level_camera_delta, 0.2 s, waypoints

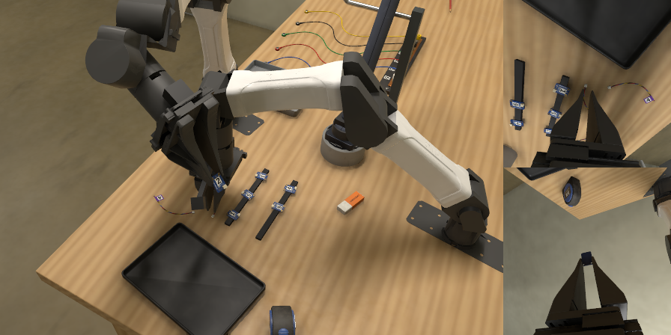R -55 490 445, 67 44 -60, 67 -1 74, 17. L -77 721 570, -1 100 -1, -94 0 33, 12. Camera 1544, 0 73 68, 100 0 0

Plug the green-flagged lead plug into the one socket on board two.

R500500500500500501496 L504510496499499499500
